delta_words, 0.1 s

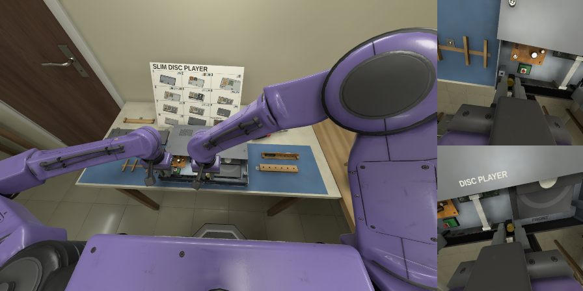R -41 544 232, 1 100 0, 100 -1 -7, 22. L -211 544 244, 0 100 0, 100 0 -7, 15. Base. Head 2 55. Camera 589, 0 82 57, 100 0 0

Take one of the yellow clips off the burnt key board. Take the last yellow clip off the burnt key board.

R right 1 down 3 close 22 L up 1 tipaway 0 close 15 B500500500
